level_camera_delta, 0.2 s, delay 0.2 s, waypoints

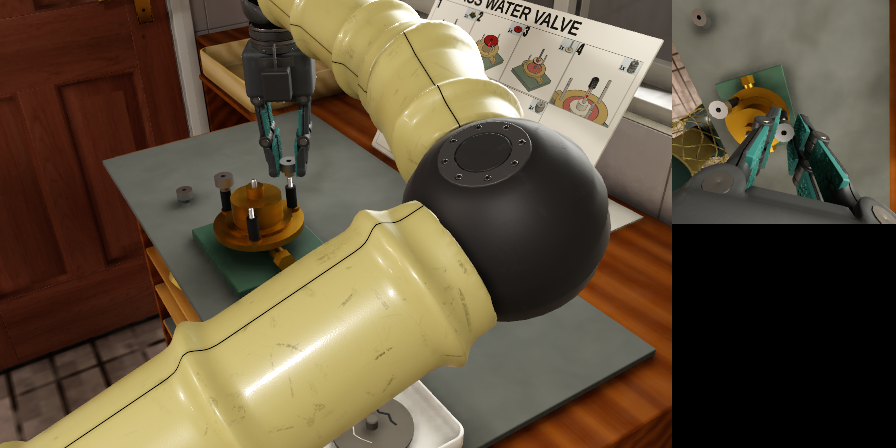R -79 385 778, 0 100 1, 100 0 -4, 21. Camera 1405, -2 53 85, 100 5 0

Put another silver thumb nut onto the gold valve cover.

R498506501500501500479
